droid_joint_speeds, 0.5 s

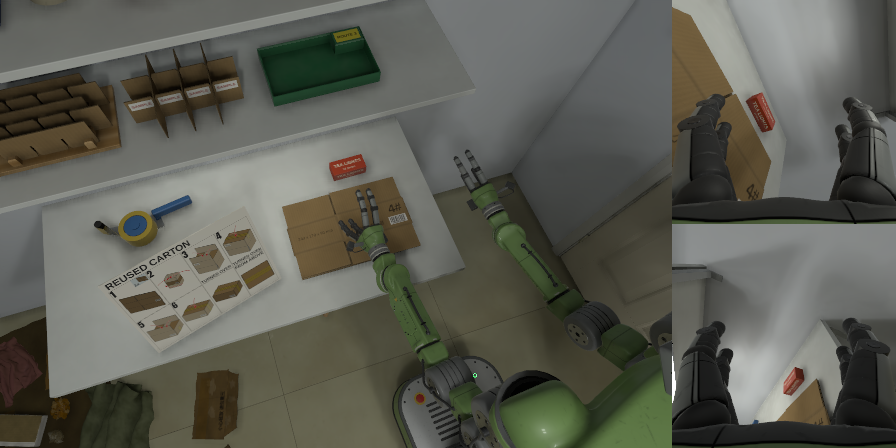R joints -8 -19 60 46 64 9 86, 714 -143 199, 100 1 0, 0 -44 -90, 126, tips 18 -74 147, 18 74 147, -18 74 147, -18 -74 147. L joints 1 -13 48 49 60 2 96, 720 222 148, 100 6 -8, 10 -38 92, 126, tips 18 74 147, 18 -74 147, -18 -74 147, -18 74 147. Torso joints 749. Base. Camera 187 501 1335, 39 -16 -91, -35 -93 1

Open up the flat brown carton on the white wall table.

[0.43, 0.83, -1.20, 0.79, 0.42, -1.64, -1.06, 0.00, 0.000, 0.000, 0.000, 0.000, 0.000, 0.000, 0.000, 0.000, 0.000, 0.000, 0.000, 0.000, 0.29, 0.16, 0.35, -0.11, -0.17, -1.41, -0.12, 0.00, 0.000, 0.000, 0.000, 0.000, 0.000, 0.000, 0.000, 0.000, 0.000, 0.000, 0.000, 0.000, 0.000, 0.000, 0.000, 0.000]
